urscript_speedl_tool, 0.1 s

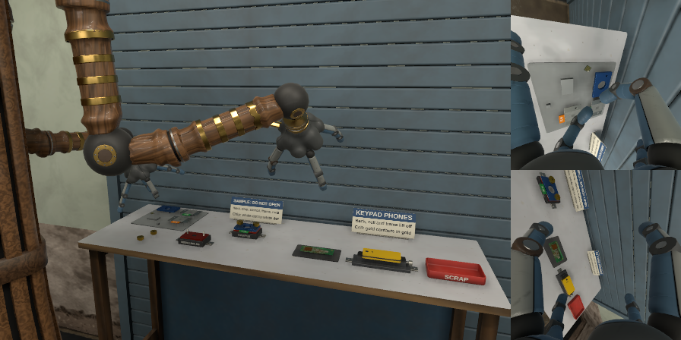R 145 221 1123, 23 59 77, 90 -43 6, 195, tips 0 -110 179, 109 0 179, 0 109 179, -109 0 179. L -424 471 1569, 26 88 40, -54 -20 81, 25, tips 0 23 163, 146 0 158, 0 -22 163, -146 0 157. Base. Camera 571, 0 23 97, 100 0 0

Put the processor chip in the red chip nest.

speedl(in_tool([0.000, 0.000, 0.000, 0.00, 0.00, 0.00]), a=5) # right
rq_move(0) # right
set_thumb([0.000, 0.000, 0.000]) # right
set_index([0.000, 0.000, 0.000]) # right
set_middle([0.000, 0.000, 0.000]) # right
set_ring([0.000, 0.000, 0.000]) # right
speedl(in_tool([0.030, 0.034, 0.070, 0.21, 0.30, -0.03]), a=5) # left
rq_move(224) # left
set_thumb([0.000, -0.011, 0.010]) # left
set_index([0.000, -0.010, -0.010]) # left
set_middle([0.010, -0.016, 0.008]) # left
set_ring([0.000, 0.000, 0.000]) # left
set_base([0.000, 0.000, 0.00])
